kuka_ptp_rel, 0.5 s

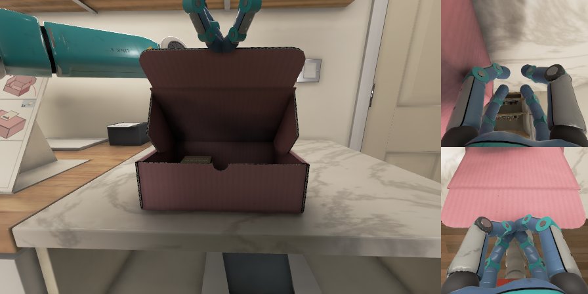R joints 114 29 -68 97 -84 95 47, 403 20 224, 32 2 -95, -64 -73 -23, 0, tips 0 -6 118, 9 0 119, 0 7 120, -7 0 120. L joints 84 29 -64 57 -76 65 90, 609 18 68, 10 -57 -81, 66 65 -37, 28, tips 0 21 123, 17 0 122, 0 -21 123, -21 0 123. Torso joints 387. Base. Head 4 14. Camera 169 6 160, 97 7 -24, 7 -100 0

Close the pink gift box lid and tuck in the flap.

R: PTP_REL {A1 0.06, A2 0.30, A3 -2.84, A4 7.23, A5 -4.94, A6 -2.53, A7 6.28}
L: PTP_REL {A1 -0.08, A2 0.24, A3 -0.09, A4 0.74, A5 -0.21, A6 -0.22, A7 0.49}
L: GRIP(28.7)
L: SET_index({index_x 3.4, index_y 0.0, index_z 1.1})
SET_torso({t1 1.0})
